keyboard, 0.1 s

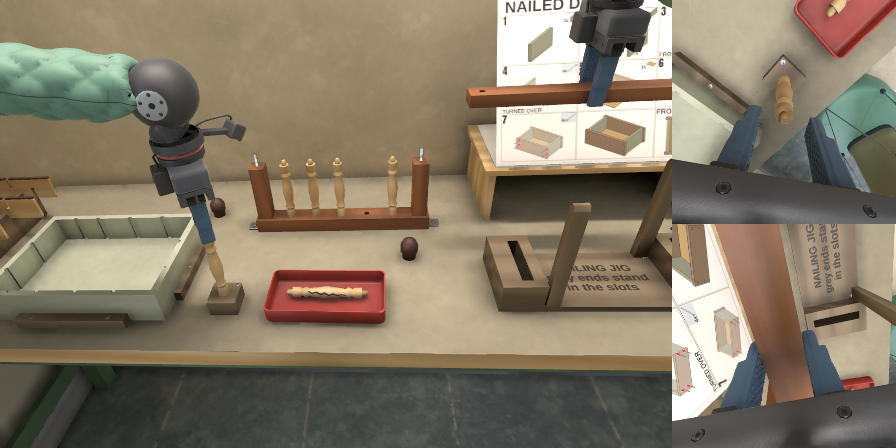R 365 260 653, 0 100 1, -7 1 -100, 33. L -233 387 545, 0 100 0, 43 0 -90, 41. Camera 1360, -4 59 81, 100 7 0

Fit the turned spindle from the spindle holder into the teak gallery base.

R> x13 L> f8
